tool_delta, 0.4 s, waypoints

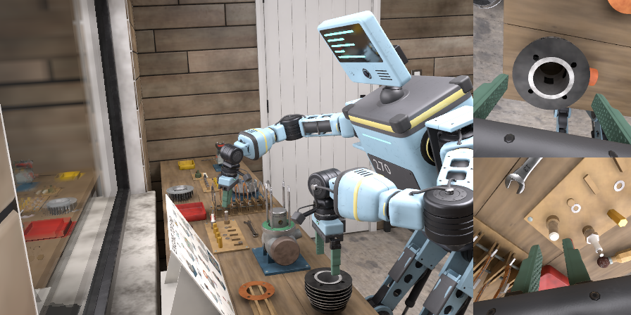R -74 574 1672, -16 98 7, -34 1 -94, 28. L 208 531 1046, 0 100 0, -13 0 99, 110. Base. Camera 672, -1 23 97, 100 6 0

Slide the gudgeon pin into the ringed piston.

R504505533500500500500 L500500500 B500500500
